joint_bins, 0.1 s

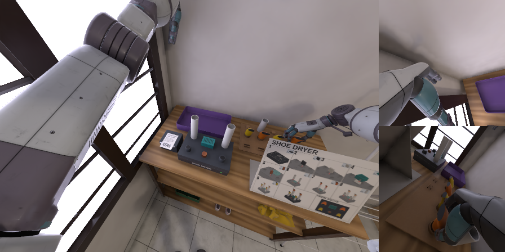R joints 86 71 -105 55 144 -66 -103, 595 -695 73, 0 -1 -100, 39 92 -1, 34, tips 21 28 153, 34 81 155, 9 83 154. L joints 106 -5 -36 28 22 -101 13, 925 46 549, -26 23 -94, -96 -4 26, 119, tips 21 14 152, 30 -130 154, 6 -130 154. Torso joints 551. Base. Camera 133 -4 712, 69 -3 -72, -5 -100 0

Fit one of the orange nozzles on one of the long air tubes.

138 133 125 138 122 128 137 41 128 128 128 128 128 128 128 128 128 128 128 128 127 128 128 128 255 128 128 128 128 128 128 128 128 128 128 128 128 128
